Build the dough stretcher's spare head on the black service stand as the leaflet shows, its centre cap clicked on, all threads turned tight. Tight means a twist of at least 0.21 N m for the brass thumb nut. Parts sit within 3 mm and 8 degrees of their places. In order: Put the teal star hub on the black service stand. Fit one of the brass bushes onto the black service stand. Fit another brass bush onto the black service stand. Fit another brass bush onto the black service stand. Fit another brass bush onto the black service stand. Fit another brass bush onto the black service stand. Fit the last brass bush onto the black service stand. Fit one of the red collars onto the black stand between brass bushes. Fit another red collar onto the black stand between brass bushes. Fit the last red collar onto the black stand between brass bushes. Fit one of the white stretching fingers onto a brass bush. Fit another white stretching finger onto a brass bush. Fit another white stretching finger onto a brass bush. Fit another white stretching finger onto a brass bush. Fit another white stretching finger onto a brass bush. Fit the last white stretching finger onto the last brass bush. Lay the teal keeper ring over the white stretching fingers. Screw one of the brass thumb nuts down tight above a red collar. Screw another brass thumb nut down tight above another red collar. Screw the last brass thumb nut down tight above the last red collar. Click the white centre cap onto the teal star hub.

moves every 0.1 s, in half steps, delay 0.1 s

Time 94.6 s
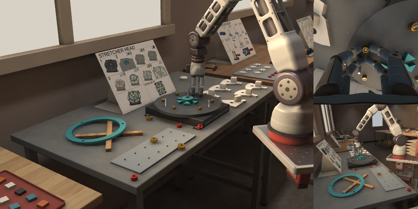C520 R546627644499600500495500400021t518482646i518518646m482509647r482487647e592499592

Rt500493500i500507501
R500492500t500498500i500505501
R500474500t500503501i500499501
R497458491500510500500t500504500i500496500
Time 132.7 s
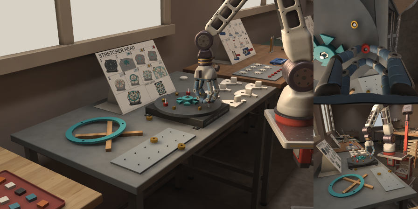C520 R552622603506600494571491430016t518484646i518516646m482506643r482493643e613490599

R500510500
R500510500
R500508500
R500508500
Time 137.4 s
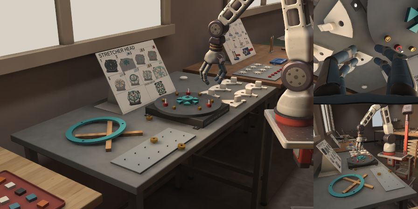C520 R566615657496599512401498484042t518472647i518529647m482529647r482471646e625488609

R515500555504568499500
R514504560503570497500
R515506561503568497500
R514516560503562497500
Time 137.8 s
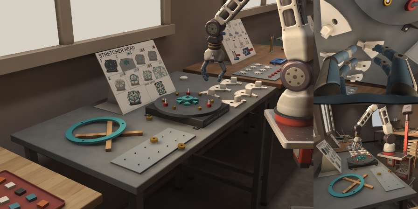C520 R569615670505599515407499536042t518472647i518529647m482529647r482471646e620491616

R512524550503550497500
R507528530501532499500
R504524510501516499500
R499514501
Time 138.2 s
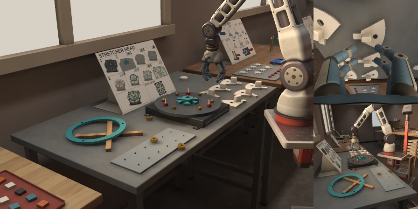C520 R571620679511598514423500564042t518472647i518529647m482529647r482471646e615494623

R499504499500500500500
R500500500
hold
R500504500
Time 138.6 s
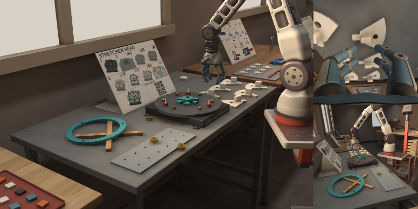C520 R571621679511598514423500564042t518472647i518529647m482529647r482471646e615494623

R499514499
R497526500500498500500
R500536500
R500538500
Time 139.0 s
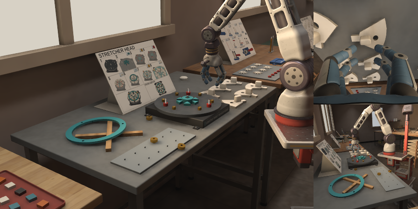C520 R571625679511598514423500564042t518472647i518529647m482529647r482471646e612495626

R500534500
R500528500
R500520500
R500512500
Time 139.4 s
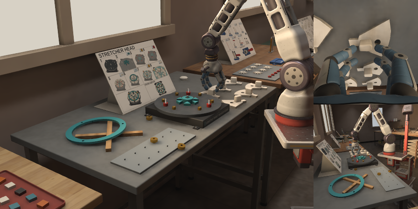C520 R571632679511598514423500564042t518472647i518529647m482529647r482471646e609498629

R500506500
hold
Rt500501500i500499500m500499500
Rt500505500i500496500m500496500r500504500
Rt500508500i500492500m500492500r500507500
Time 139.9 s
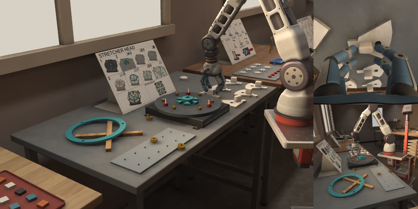C520 R571634679511598514423500564041t518472647i518529647m482529647r482471646e608498629

Rt500510500i500490500m500490500r500510500
Rt500503500i500495500m500495500r500510500
Rt500499499i500500499m500495500r500504500
Rt500504499i500495499
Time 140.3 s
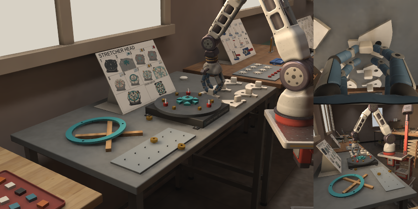C520 R571633679511598514423500563030t518478648i518524647m482520647r482482646e608498629

Rt500514495i500483494m500486494r500512495
Rt500522492i500471489m500475489r500524489
Rt500526489i500465484m500473486r500527486
Rt500524489i500466484m500483491r500517491
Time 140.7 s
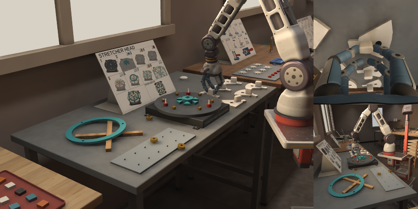C520 R571634679511598514423500563027t518480647i518523647m482505641r482494641e608498629

R500496500t500523490i500467485m500486492r500515492
R500492500t500522491i500468486m500487494r500513493
R500484500t500521491i500469487m500488494r500513494
R500478500r500512494
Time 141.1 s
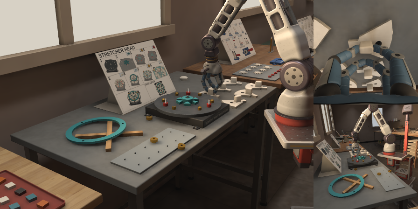C520 R571633679511598514423500564027t518480647i518523647m482505641r482494641e609498629

R500474500t500520492i500470488m500489495
R500476500r500511495
R500484500i500471488m500490495
hold
